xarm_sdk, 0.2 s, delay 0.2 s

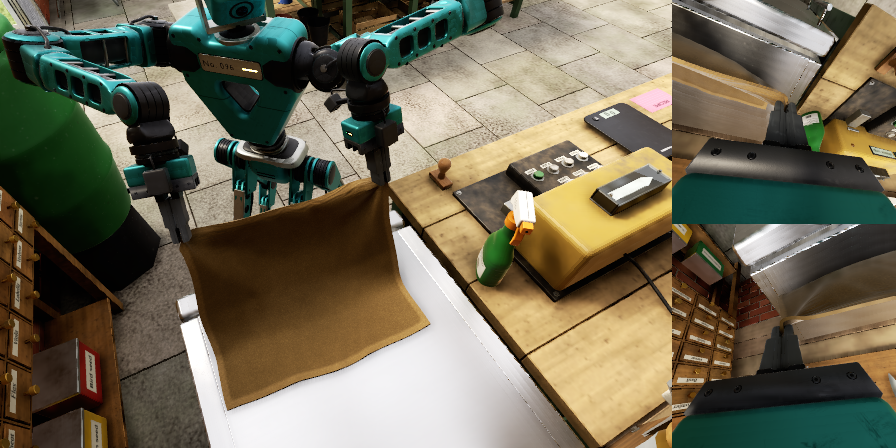R 510 116 201, 47 30 -83, -54 84 0, 4. L 278 398 199, 16 24 -96, -82 57 1, 4. Camera 777 494 697, -58 -22 -79, -32 95 -3
right.set_servo_cartesian([509.9, 116.2, 201.1, -179.8, 34.0, -147.5])
right.set_gripper_position(40)
left.set_servo_cartesian([278.0, 398.1, 198.9, 179.5, 17.0, -125.0])
left.set_gripper_position(36)

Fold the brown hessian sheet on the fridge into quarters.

right.set_servo_cartesian([485.7, 81.0, 281.6, -179.5, 33.7, -147.4])
right.set_gripper_position(47)
left.set_servo_cartesian([244.5, 352.9, 279.5, 179.4, 16.8, -124.9])
left.set_gripper_position(50)
